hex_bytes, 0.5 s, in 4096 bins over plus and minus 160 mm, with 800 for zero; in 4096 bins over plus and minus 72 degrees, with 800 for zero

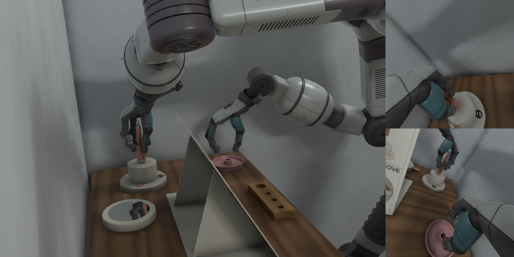R 86 482 1334, -1 100 0, -98 -1 20, 44, tips 21 26 153, 34 90 155, 9 90 154. L -192 422 1221, 1 100 0, 75 -1 -67, 20, tips 21 -38 153, 34 -79 155, 9 -76 154. Base. Camera 551, -2 29 96, 100 6 0

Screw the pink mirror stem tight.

800800800800800800A158008008008008008008008008008138067E980B8082ABC0F80584E8038017E280080579E804800800800
